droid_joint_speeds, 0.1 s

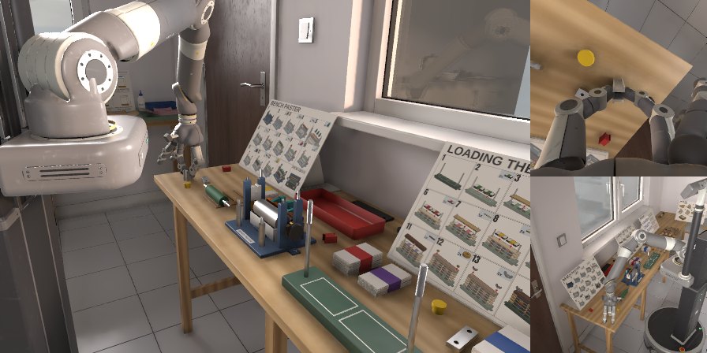R joints -50 63 32 82 -52 52 -49, 257 610 40, -3 4 -100, -64 76 5, 12, tips 0 -19 175, 30 121 160, 0 16 177, -30 122 159. Torso joints 755. Base. Camera 236 -723 463, 21 92 -32, 98 -22 2

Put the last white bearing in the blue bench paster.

[0.02, -0.08, 0.02, 0.04, 0.02, 0.05, -0.03, 1.00, 0.000, 0.000, 0.000, 0.000, -0.037, 0.022, 0.000, 0.000, 0.000, 0.000, -0.036, 0.027, 0.000, 0.000, 0.000, 0.00]
